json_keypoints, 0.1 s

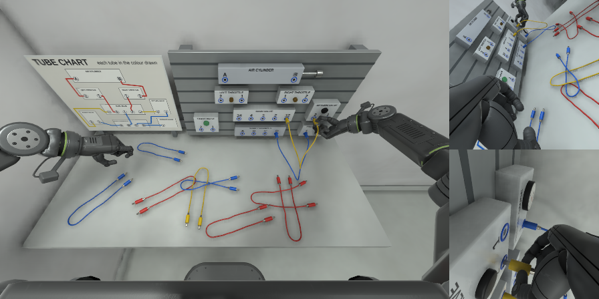R 630 -352 152, 53 85 -2, -5 0 -100, 1, tips 14 29 90, 15 48 92, 6 38 53, -8 36 48, -18 35 43. L 419 305 195, 16 -7 -98, -47 87 -14, 14, tips 14 -21 91, 14 -58 91, 5 -36 63, -8 -34 56, -18 -33 50. Base. Head 0 52. Camera 128 0 614, 62 0 -78, 0 -100 0
{"right": {"points": [566.4, -453.5, 155.1, 630.4, -351.7, 163.0, 629.3, -351.6, 141.7], "thumb": [13.6, 29.0, 90.1], "index": [15.3, 48.1, 91.5], "middle": [5.5, 37.7, 52.9], "ring": [-8.2, 35.7, 47.6], "little": [-18.2, 34.7, 42.8]}, "left": {"points": [400.3, 314.0, 313.3, 411.6, 320.4, 192.7, 427.4, 290.6, 197.5], "thumb": [13.8, -20.7, 90.7], "index": [14.1, -58.5, 91.4], "middle": [4.8, -36.2, 62.7], "ring": [-8.5, -33.6, 55.6], "little": [-18.1, -33.2, 50.1]}, "base": [0.0, 0.0, 0.000], "head": [-0.001, 0.900]}

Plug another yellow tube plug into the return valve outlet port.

{"right": {"points": [571.4, -453.5, 155.7, 635.4, -351.7, 163.1, 634.5, -351.7, 143.1], "thumb": [17.1, 48.4, 78.6], "index": [19.8, 29.6, 79.0], "ring": [-8.3, 36.2, 47.1], "little": [-18.0, 34.8, 42.7]}, "left": {"points": [400.3, 313.8, 313.3, 411.4, 320.4, 192.8, 427.5, 290.2, 197.5], "thumb": [13.8, -19.8, 90.6], "index": [13.7, -58.4, 91.3], "middle": [5.3, -36.2, 62.7], "ring": [-8.5, -33.7, 55.5], "little": [-17.7, -33.4, 50.2]}, "head": [-0.002, 0.897]}
